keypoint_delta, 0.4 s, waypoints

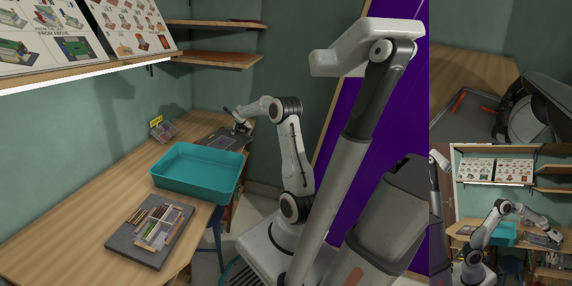R 166 646 1278, -28 93 25, 62 -3 78, 0, tips 24 53 154, 27 78 157, 9 62 94, -14 58 83, -30 58 75. Base. Camera 652, 2 49 87, 100 -4 0

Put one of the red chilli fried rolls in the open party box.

R497480491496500497502500504t501505497i501494497m500501496r499502497l500501497 B500500500
